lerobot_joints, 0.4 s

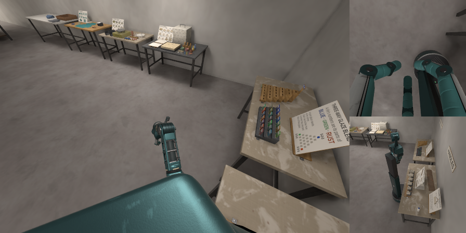R joints -82 22 95 16 -73 159, 121 504 200, -1 12 -99, 24 -96 -12, 31, tips 0 -24 152, 21 12 153, -20 12 152. Torso joints 819. Base. Head 70 48. Camera 57 75 892, 23 63 -74, 94 -34 0
{"j1.pos": -81.8, "j2.pos": 22.3, "j3.pos": 95.0, "j4.pos": 15.7, "j5.pos": -72.9, "j6.pos": 159.0, "grip.pos": 21, "thumb_x.pos": 0.0, "thumb_y.pos": -23.8, "thumb_z.pos": 152.0, "index_x.pos": 20.6, "index_y.pos": 11.9, "index_z.pos": 152.8, "middle_x.pos": -20.2, "middle_y.pos": 11.7, "middle_z.pos": 152.3, "t1.pos": 819.3, "forward.pos": 0.0, "left.pos": 0.0, "turn_left.pos": 0.0, "pan.pos": 69.9, "tilt.pos": 48.1}

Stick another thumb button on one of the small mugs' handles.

{"j1.pos": -81.8, "j2.pos": 22.2, "j3.pos": 95.2, "j4.pos": 15.7, "j5.pos": -73.0, "j6.pos": 159.0, "grip.pos": 20, "thumb_x.pos": 0.0, "thumb_y.pos": -23.2, "thumb_z.pos": 152.0, "index_x.pos": 20.7, "index_y.pos": 11.9, "index_z.pos": 152.8, "middle_x.pos": -20.1, "middle_y.pos": 12.1, "middle_z.pos": 152.3, "t1.pos": 819.3, "forward.pos": 42.9, "left.pos": -5.6, "turn_left.pos": -15.1, "pan.pos": 69.8, "tilt.pos": 48.1}
